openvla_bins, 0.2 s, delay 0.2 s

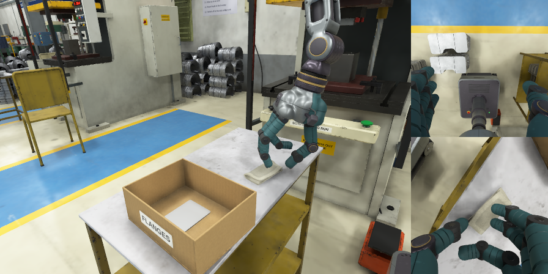R 241 67 825, -25 89 39, -97 -24 -6, 52, tips 0 -42 232, 37 39 235, 0 38 235, -37 -29 185. L 370 151 -39, 4 92 39, -77 -22 60, 202, tips 0 120 232, 37 -117 234, 0 -117 234, -37 -117 234. Camera 1169, -4 -92 -39

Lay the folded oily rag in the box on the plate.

123 126 125 131 111 111 65 128 128 128 128 128 128 128 128 128 128 128 128 128 128 128 128 128 128 255 128 128 128 128 128 128 128 128 128 128 128 128
